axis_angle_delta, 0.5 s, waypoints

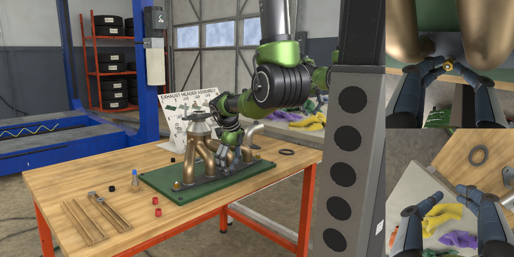R 288 -431 182, 0 -1 -100, 64 77 0, 23, tips 0 -21 145, 12 19 146, -12 20 147. L 286 112 50, 2 20 -98, -9 -98 -20, 14, tips 0 15 146, 12 -18 147, -12 -14 147. Base. Camera -403 813 453, 76 -60 -25, -62 -78 -1

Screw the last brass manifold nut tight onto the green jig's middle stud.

right position: 0.0 0.0 0.0; rotation: -0.22 0.97 0.03 0.1; thumb: 0.0 0.0 -0.1; index: 0.0 0.0 0.0; middle: 0.0 0.0 0.0
left position: -0.2 0.3 0.0; rotation: 0.00 0.00 -1.00 51.0; gripper: 0.0; thumb: 0.0 -0.6 -0.3; index: 0.0 0.5 -0.2; middle: 0.0 0.9 -0.2
base: 0.0 0.0 0.0
